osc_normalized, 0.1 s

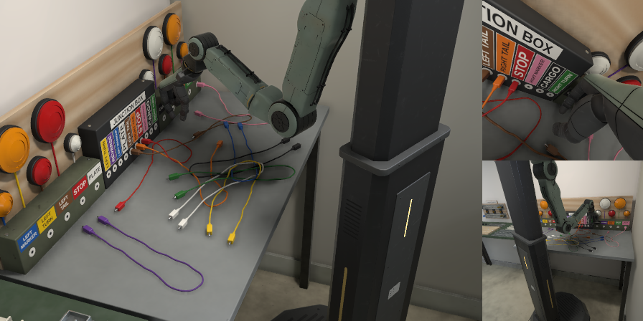R 605 72 83, -8 -2 -100, 98 20 -8, 10, tips 19 35 149, 21 77 150, 8 52 89, -13 49 80. Base. Camera -670 940 880, 63 -56 -54, -67 -74 -1

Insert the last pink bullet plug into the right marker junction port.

[0.015, -0.032, -0.004, -0.034, -0.018, 0.092, 0.83, 0.000, 0.000, 0.000, 0.000, 0.000, 0.000, 0.000, 0.000, 0.000, 0.000, 0.000, 0.000, 0.000, 0.000, 0.000]
